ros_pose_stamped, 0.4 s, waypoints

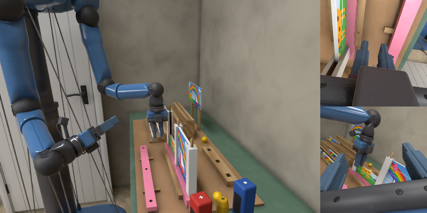R 383 -159 309, 32 93 20, 79 -37 49, 94. L 472 124 154, 2 0 -100, -89 -45 -1, 20. Base. Camera 785 -752 581, -31 91 -29, 95 31 -3
right_pose: {position: {x: 0.3829, y: -0.1593, z: 0.3090}, orientation: {x: -0.403, y: -0.490, z: -0.724, w: 0.272}}
right_gripper: {position: 0.0939}
left_pose: {position: {x: 0.4723, y: 0.1235, z: 0.1538}, orientation: {x: -0.851, y: 0.525, z: -0.007, w: 0.003}}
left_gripper: {position: 0.0199}
base: {forward: 0.0000, left: 0.0000, turn_left: 0.000}

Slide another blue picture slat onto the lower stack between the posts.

right_pose: {position: {x: 0.3832, y: -0.1589, z: 0.3090}, orientation: {x: -0.403, y: -0.490, z: -0.723, w: 0.272}}
left_pose: {position: {x: 0.3961, y: 0.2426, z: 0.1348}, orientation: {x: -0.851, y: 0.525, z: -0.005, w: 0.002}}
base: {forward: 0.0000, left: 0.0002, turn_left: 0.000}
